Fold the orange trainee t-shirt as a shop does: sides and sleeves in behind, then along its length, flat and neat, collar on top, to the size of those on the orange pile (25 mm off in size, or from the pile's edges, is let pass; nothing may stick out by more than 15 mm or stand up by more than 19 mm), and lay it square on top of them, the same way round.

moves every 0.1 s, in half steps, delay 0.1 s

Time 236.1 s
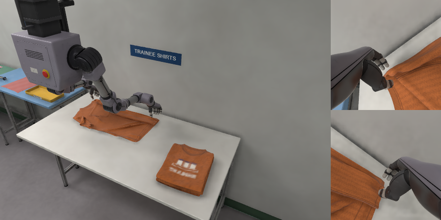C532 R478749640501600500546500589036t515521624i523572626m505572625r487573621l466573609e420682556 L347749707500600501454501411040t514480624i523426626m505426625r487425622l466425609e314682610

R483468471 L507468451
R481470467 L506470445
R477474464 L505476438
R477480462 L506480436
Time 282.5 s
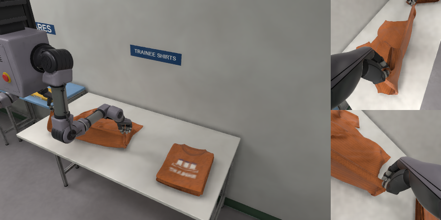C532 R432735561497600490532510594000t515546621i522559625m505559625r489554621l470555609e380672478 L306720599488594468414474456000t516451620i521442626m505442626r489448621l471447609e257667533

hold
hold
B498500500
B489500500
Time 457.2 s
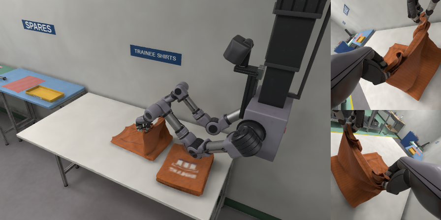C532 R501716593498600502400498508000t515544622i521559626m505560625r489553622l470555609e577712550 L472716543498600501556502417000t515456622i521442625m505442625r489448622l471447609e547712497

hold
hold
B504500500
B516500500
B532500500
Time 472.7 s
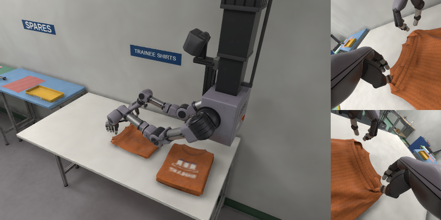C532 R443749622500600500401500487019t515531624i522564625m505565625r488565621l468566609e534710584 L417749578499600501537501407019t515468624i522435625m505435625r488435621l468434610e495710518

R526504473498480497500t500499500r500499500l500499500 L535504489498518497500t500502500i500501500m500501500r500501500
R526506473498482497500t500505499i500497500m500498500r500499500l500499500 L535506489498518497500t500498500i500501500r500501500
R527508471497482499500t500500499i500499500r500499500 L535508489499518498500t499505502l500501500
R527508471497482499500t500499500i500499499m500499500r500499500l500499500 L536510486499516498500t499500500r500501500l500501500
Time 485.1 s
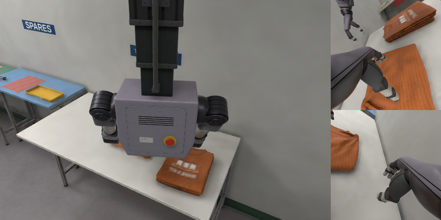C532 R541729593500600503457497590054t515512624i524581625m505581626r486581622l465582609e536693493 L447739578500600500400500509096t515512623i526394624m505394626r484394622l460398603e428694504

B494544440
B494540446
B494537450
B495531457
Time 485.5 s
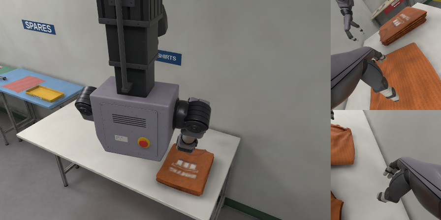C532 R548729582501600503473497596054t515512624i524581625m505581626r486581622l465582609e526693485 L452739583500600500403500526096t515512623i526394624m505394626r484394622l460398603e421694514

B496526464
B497521472
B497516478
B498510486
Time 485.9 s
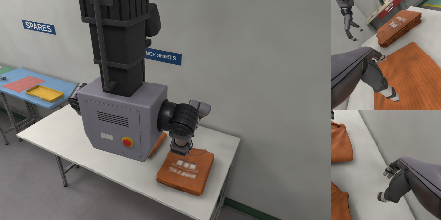C532 R550729575501600503482497598054t515512624i524581625m505581626r486581622l465582609e520693481 L456739585500600500406500535096t515512623i526394624m505394626r484394622l460398603e418694519

B499505493
hold
hold
hold
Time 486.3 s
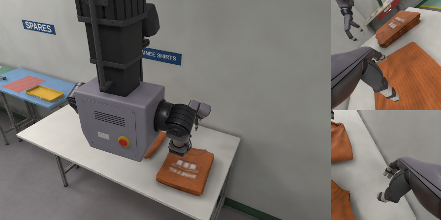C532 R551729575501600503483497599054t515512624i524581625m505581626r486581622l465582609e519693480 L456739586500600500407500536096t515512623i526394624m505394626r484394622l460398603e418694520

hold
hold
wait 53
L499514498t500499501i500502501m500502500r500502500l500501501
L497528499i500501500r500501500
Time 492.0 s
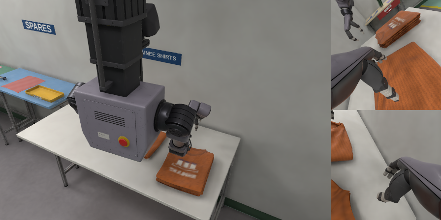C532 R551729574501600503483497599054t515512624i524581625m505581626r486581622l465582609e519693480 L456739586500600500407500536096t515512623i526394624m505394626r484394622l460398603e418694520

L497538497t501500500m500500499
L495544498i500498500m500499500r500498500l500499500
L497552497
L497554499t500501500m500499500
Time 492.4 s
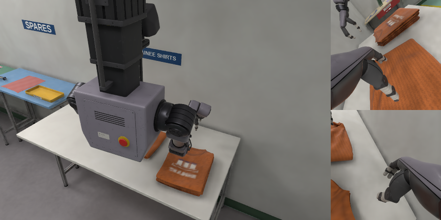C532 R551729574501600503483497599054t515512624i524581625m505581626r486581622l465582609e519693480 L455748585500600500407500536096t515511623i526397625m505394625r484394622l460399604e418694519

L500552500
L500546500
L500542500
L500534500
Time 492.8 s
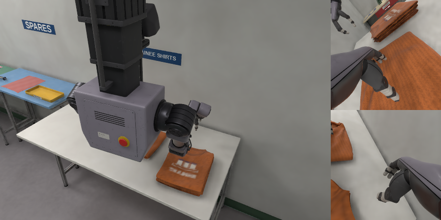C532 R551729575501600503483497599054t515512624i524581625m505581626r486581622l465582609e519693480 L455759585500600500407500536096t515512623i526395624m505394625r484393622l461399604e420693521

L500518500
hold
hold
L500500500
L500508500
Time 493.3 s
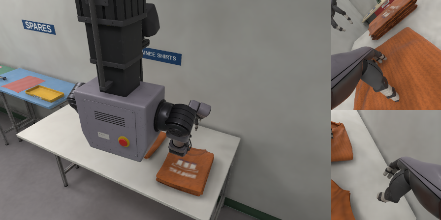C532 R551729574501600503483497599054t515512624i524581625m505581626r486581622l465582609e519693480 L455763585500600500407500536096t515512623i526395624m505394625r484393622l461399604e420693521

L500516500
L500520500
L500520500
L500518500
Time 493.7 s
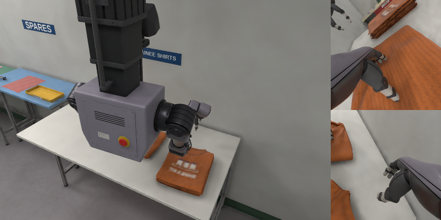C532 R551729575501600503483497599054t515512624i524581625m505581626r486581622l465582609e519693480 L455766585500600500407500536096t515512623i526395624m505393625r484393622l461399604e421692523

L499516498
Lm500502501
L499512496r500501500
L499510496t498499500
hold
L499510496t498498500i500501500
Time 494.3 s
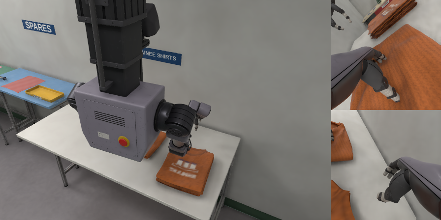C532 R551729575501600503483497599054t515512624i524581625m505581626r486581622l465582609e519693480 L455766585501600500407501536096t516513623i526394624m505393624r484394622l461399604e421691523

Lm500503502
Li500502501
L499508496i500504501
Lt499497501i499505502
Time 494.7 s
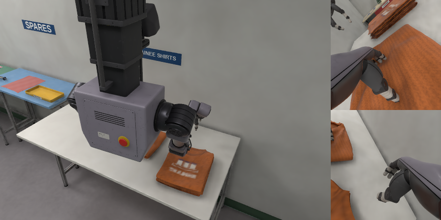C532 R551729575501600503483497599054t515512624i524581625m505581626r486581622l465582609e519693480 L455766585501600500407501536096t515513622i526394624m505393625r484394622l461399604e421691523

L499510496i499506502
L499512496i499506502m500503502
Li499506501m500503501
L499510496i499506501
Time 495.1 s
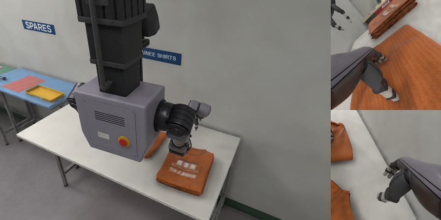C532 R551729575501600503483497599054t515512624i524581625m505581626r486581622l465582609e519693480 L456766585502600500407502536096t515513623i526397625m505393626r484394622l461399604e421691523

Lt499496501m500503501
Li499505502m500503501
Lt500495501i499506502
hold
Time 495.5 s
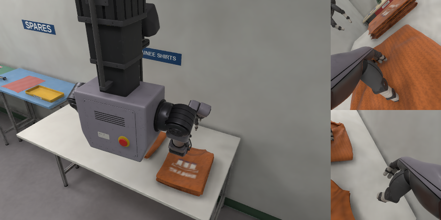C532 R551729575501600503483497599054t515512624i524581625m505581626r486581622l465582609e519693480 L456766585502600500407502536096t514512623i525400626m505394626r484394622l461399604e421691523

hold
L499512496500496504500i500504500
L497510497500492504500m500503500
L497510497500490504500i500503500
L498512494501488504500t501498500i500504501m500502500
